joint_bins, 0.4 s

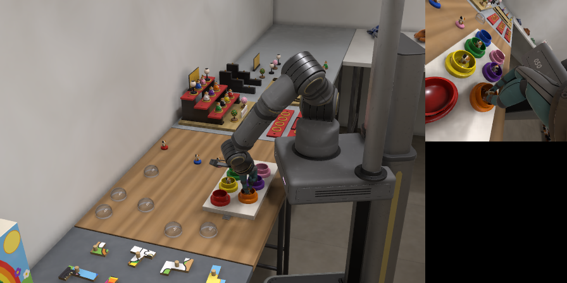R joints -70 46 -46 131 18 50 134, 273 22 57, 0 0 -100, -59 -81 0, 3, tips 13 28 104, 13 51 105, 5 37 59. Torso joints 553. Base. Camera 418 1363 936, -2 -89 -46, -100 4 -3

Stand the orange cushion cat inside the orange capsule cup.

128 127 127 128 127 128 128 16 128 125 129 128 132 129 128 128 128 128 128 128 128
